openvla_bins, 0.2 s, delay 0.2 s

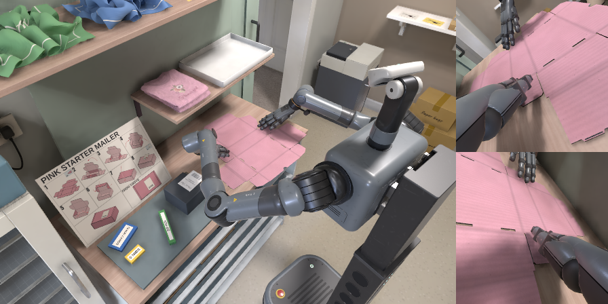R 263 -115 1644, 5 71 70, -100 5 2, 29, tips 58 103 74, 33 143 97, 6 154 100, -22 144 97. L -71 57 1467, -5 73 68, -60 52 -60, 28, tips 58 -103 74, 33 -143 96, 6 -151 102, -22 -145 97. Base. Camera 1933, 0 -71 -71

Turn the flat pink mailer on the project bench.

135 138 116 128 137 137 74 128 128 128 128 129 126 128 128 129 128 128 128 128 128 128 128 128 128 70 128 128 128 128 128 128 128 128 128 128 128 128 128 128 128
